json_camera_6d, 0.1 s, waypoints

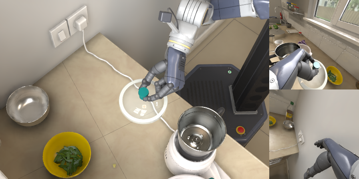R 26 -414 972, -2 48 88, -100 2 -3, 96, tips 15 -12 123, 21 106 124, 4 106 125, -13 107 122, -28 104 102. L 27 9 914, -73 55 41, -37 -82 44, 5, tips 14 -33 123, 16 -61 124, 6 -45 62, -10 -42 56, -22 -41 51. Camera 1072, 2 -48 -87
{"right": {"position": [0.026, -0.414, 0.972], "rotation": [0.029, 0.876, -0.482, -0.999, 0.015, -0.033], "gripper": 0.096, "thumb": [0.015, -0.012, 0.123], "index": [0.021, 0.106, 0.124], "middle": [0.004, 0.106, 0.125], "ring": [-0.013, 0.107, 0.122], "little": [-0.028, 0.104, 0.102]}, "left": {"position": [0.027, 0.009, 0.914], "rotation": [-0.576, -0.172, -0.799, -0.367, -0.819, 0.441], "gripper": 0.005, "thumb": [0.014, -0.033, 0.123], "index": [0.016, -0.061, 0.124], "middle": [0.006, -0.045, 0.062], "ring": [-0.010, -0.042, 0.056], "little": [-0.022, -0.041, 0.051]}}

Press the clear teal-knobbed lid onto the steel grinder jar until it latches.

{"right": {"position": [0.026, -0.414, 0.971], "rotation": [0.029, 0.876, -0.482, -0.999, 0.015, -0.034], "gripper": 0.096, "thumb": [0.015, -0.012, 0.123], "index": [0.021, 0.106, 0.124], "middle": [0.004, 0.106, 0.125], "ring": [-0.013, 0.107, 0.122], "little": [-0.028, 0.104, 0.102]}, "left": {"position": [0.052, -0.001, 0.869], "rotation": [-0.603, -0.230, -0.764, -0.268, -0.843, 0.465], "gripper": 0.000, "thumb": [0.020, -0.066, 0.107], "index": [0.023, -0.028, 0.107], "middle": [0.006, -0.045, 0.062], "ring": [-0.010, -0.043, 0.056], "little": [-0.021, -0.040, 0.052]}}
